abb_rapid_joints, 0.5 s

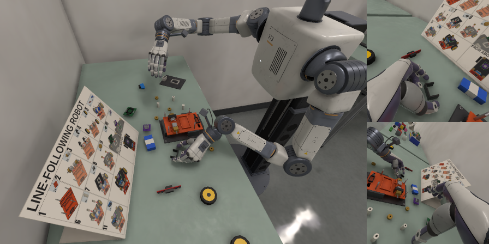R joints 49 59 -42 103 108 -58 -41, 537 -198 188, 12 32 -94, 35 87 34, 96, tips 15 -12 123, 21 106 124, 4 106 125, -13 107 122, -28 104 102. L joints 1 14 -28 118 -29 -70 111, 542 148 24, 66 -38 -64, -50 -87 0, 35, tips 15 -12 125, 15 -80 125, 6 -43 74, -10 -40 66, -21 -39 59. Torso joints 721. Base. Camera 646 549 657, -20 -65 -73, -97 25 4
T_ROB_R: MoveAbsJ [49.2,59.3,-42.4,103.1,107.5,-58.2,-40.8], vmax, fine, tool0;
T_ROB_R: g_MoveTo 96.0;
T_ROB_R: Set_thumb [15.0,-12.1,123.1];
T_ROB_R: Set_index [21.1,105.7,124.2];
T_ROB_R: Set_middle [4.0,106.4,125.3];
T_ROB_R: Set_ring [-12.5,106.8,121.6];
T_ROB_R: Set_little [-28.1,104.4,102.2];
T_ROB_L: MoveAbsJ [1.3,14.5,-27.8,117.5,-28.7,-69.8,111.2], vmax, fine, tool0;
T_ROB_L: g_MoveTo 34.7;
T_ROB_L: Set_thumb [15.0,-11.9,124.5];
T_ROB_L: Set_index [15.0,-79.7,125.4];
T_ROB_L: Set_middle [6.4,-43.3,74.1];
T_ROB_L: Set_ring [-10.2,-40.3,65.7];
T_ROB_L: Set_little [-21.2,-39.3,59.3];
Set_torso [720.7];
Set_base [0.0,0.0,0.0];

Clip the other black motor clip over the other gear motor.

T_ROB_R: Set_thumb [14.9,-12.0,123.1];
T_ROB_R: Set_index [21.1,105.6,124.3];
T_ROB_R: Set_middle [3.9,106.3,125.3];
T_ROB_R: Set_ring [-12.6,106.7,121.6];
T_ROB_R: Set_little [-28.1,104.3,102.2];
T_ROB_L: MoveAbsJ [0.7,14.4,-27.8,116.3,-29.4,-68.2,112.1], vmax, fine, tool0;
T_ROB_L: g_MoveTo 23.6;
T_ROB_L: Set_thumb [14.8,-18.1,124.5];
T_ROB_L: Set_index [15.0,-70.2,125.4];
T_ROB_L: Set_middle [6.4,-43.2,73.5];
T_ROB_L: Set_ring [-10.3,-40.3,65.5];
T_ROB_L: Set_little [-21.5,-39.3,58.7];
Set_base [0.0,-0.1,0.0];
